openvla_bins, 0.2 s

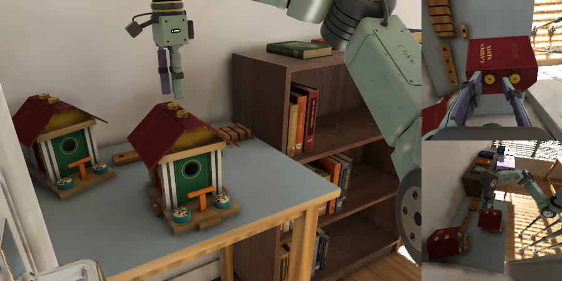R -78 -114 683, 4 91 42, 40 37 -84, 41. Base. Camera 432, -4 -91 -41

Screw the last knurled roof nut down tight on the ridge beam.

155 124 121 128 128 128 172 128 128 128
